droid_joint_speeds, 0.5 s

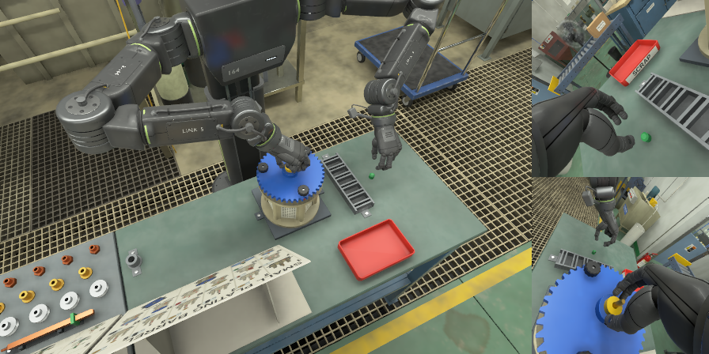R joints 98 46 -102 124 77 -48 27, 433 -50 196, -3 0 -100, 54 84 -2, 29, tips 13 17 105, 20 59 106, 6 59 106, -8 36 47, -19 35 43. L joints 91 65 -118 124 36 -48 71, 468 221 82, 0 0 -100, -98 22 0, 24, tips 13 -21 104, 20 -58 105, 5 -58 105, -8 -34 55, -17 -33 50. Torso joints 769. Base. Camera 837 -281 824, -53 21 -82, 44 90 -6

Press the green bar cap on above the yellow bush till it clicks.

[0.06, 0.01, 0.05, 0.00, 0.11, -0.05, -0.03, 0.58, 0.000, 0.005, 0.000, 0.000, -0.001, -0.002, 0.000, -0.001, -0.002, 0.000, -0.004, 0.012, -0.001, -0.003, 0.009, -0.10, -0.04, 0.00, -0.06, -0.12, 0.04, 0.07, 0.70, 0.000, 0.000, 0.000, 0.000, 0.000, 0.000, 0.000, 0.000, 0.000, 0.000, 0.000, 0.000, 0.000, 0.000, 0.000, 0.000, 0.000, 0.000, 0.000]
